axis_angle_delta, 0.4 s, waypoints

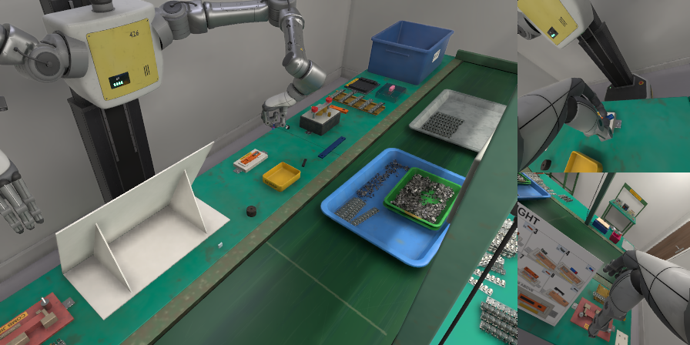R 493 -501 1050, 0 0 -100, 100 0 0, 104, tips 9 -10 133, 25 112 135, 7 113 135, -11 113 131. L 506 292 873, -3 -2 -100, 82 58 -3, 0, tips 18 -41 123, 19 -60 125, 7 -47 72, -11 -45 64. Base. Camera 1193 -587 1552, -51 59 -62, 76 65 0

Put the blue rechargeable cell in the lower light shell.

right position: 0.0 0.0 -0.1; rotation: 0.49 -0.82 0.30 0.1
left position: -1.7 -7.3 -3.7; rotation: 0.00 0.01 -1.00 26.0; gripper: 0.0; thumb: 0.1 -0.5 -0.2; index: 0.1 0.6 -0.3; middle: 0.0 0.0 0.1; ring: 0.0 0.1 0.1
base: 0.0 0.0 0.0
